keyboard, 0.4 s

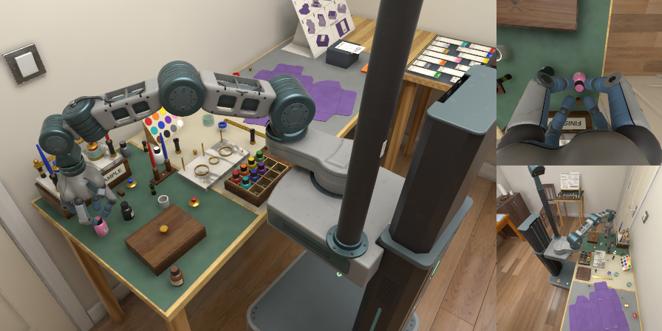R -435 755 669, 0 100 0, -99 0 -12, 31, tips 0 -25 157, 25 0 157, 0 25 157, -25 0 157. Base. Camera 1595, -2 67 74, 100 3 0

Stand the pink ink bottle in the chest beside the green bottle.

> d1 f17 w1 q1 x6 thumb 0 4 0 index -4 0 0 middle 0 -4 0 ring 4 0 0
